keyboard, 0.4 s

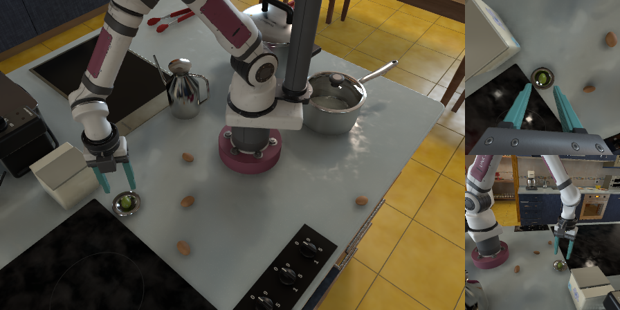R -257 694 497, 0 100 -1, 98 0 19, 46. Camera 775, 0 76 65, 100 0 0

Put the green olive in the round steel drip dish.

> r23 s1 z34
